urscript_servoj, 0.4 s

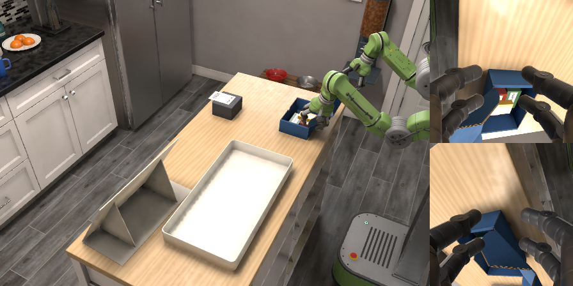R joints 3 -46 72 99 141 133 -27, 420 -175 1042, 33 15 -93, -89 38 -25, 40, tips 18 -28 147, 18 28 147, -18 28 147, -18 -28 147. L joints 9 -31 70 89 134 147 -50, 461 202 1061, 29 -17 -94, 94 22 25, 40, tips 19 28 146, 18 -28 146, -18 -28 146, -18 28 146. Torso joints 802. Base. Camera 95 1631 2133, 39 -66 -64, -87 -50 -1
servoj([0.0573, -0.8077, 1.2538, 1.7217, 2.4626, 2.3184, -0.4636]) # right
rq_move(174) # right
set_thumb([0.018, -0.028, 0.147]) # right
set_index([0.018, 0.028, 0.147]) # right
set_middle([-0.018, 0.028, 0.147]) # right
set_ring([-0.018, -0.028, 0.147]) # right
servoj([0.1550, -0.5348, 1.2235, 1.5544, 2.3394, 2.5704, -0.8751]) # left
rq_move(174) # left
set_thumb([0.019, 0.028, 0.146]) # left
set_index([0.018, -0.028, 0.146]) # left
set_middle([-0.018, -0.028, 0.146]) # left
set_ring([-0.018, 0.028, 0.146]) # left
set_torso([0.802])
set_base([0.000, 0.000, 0.0000])

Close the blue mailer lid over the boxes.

servoj([0.0563, -0.8061, 1.2535, 1.7201, 2.4622, 2.3179, -0.4627]) # right
rq_move(173) # right
set_index([0.018, 0.029, 0.147]) # right
servoj([0.0935, -0.6351, 1.1175, 1.7480, 2.3400, 2.5430, -0.6491]) # left
rq_move(173) # left
set_base([0.000, 0.000, 0.0003])
